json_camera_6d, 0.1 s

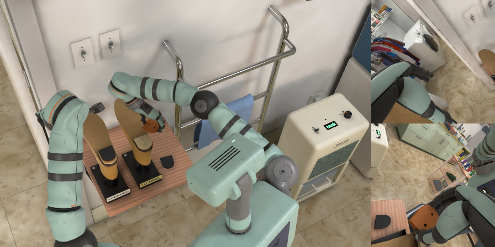R -118 5 1609, -1 61 80, 91 34 -24, 48, tips 13 9 105, 18 69 105, 3 69 105. L -311 22 1113, -4 60 80, 73 56 -39, 81, tips 13 10 103, 18 -89 104, 3 -90 105. Base. Camera 1559, 4 -61 -79
{"right": {"position": [-0.118, 0.005, 1.609], "rotation": [0.418, -0.719, 0.554, 0.908, 0.341, -0.243], "gripper": 0.048, "thumb": [0.013, 0.009, 0.105], "index": [0.018, 0.069, 0.105], "middle": [0.003, 0.069, 0.105]}, "left": {"position": [-0.311, 0.022, 1.113], "rotation": [0.684, -0.565, 0.462, 0.729, 0.561, -0.392], "gripper": 0.081, "thumb": [0.013, 0.010, 0.103], "index": [0.018, -0.089, 0.104], "middle": [0.003, -0.090, 0.105]}, "base": [0.000, 0.000, 0.000]}

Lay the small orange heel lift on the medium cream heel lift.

{"right": {"position": [-0.125, 0.012, 1.600], "rotation": [0.554, -0.649, 0.521, 0.832, 0.448, -0.326], "gripper": 0.033, "thumb": [0.014, 0.025, 0.102], "index": [0.018, 0.060, 0.104], "middle": [0.003, 0.063, 0.104]}, "left": {"position": [-0.311, 0.022, 1.113], "rotation": [0.684, -0.564, 0.462, 0.729, 0.561, -0.392], "gripper": 0.081, "thumb": [0.013, 0.010, 0.103], "index": [0.018, -0.089, 0.104], "middle": [0.003, -0.090, 0.105]}, "base": [0.000, 0.000, 0.000]}
